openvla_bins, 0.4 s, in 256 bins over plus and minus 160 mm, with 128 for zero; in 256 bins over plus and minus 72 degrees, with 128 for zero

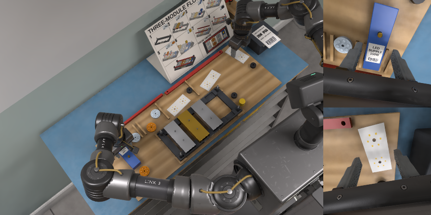R 362 -273 1708, 8 43 90, 66 -70 28, 64. L -159 179 1512, 9 43 90, -73 64 -24, 57. Base. Camera 1499, -9 -43 -90

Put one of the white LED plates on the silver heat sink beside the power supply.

128 128 128 128 128 128 148 129 132 136 128 128 128 131 128 128 128
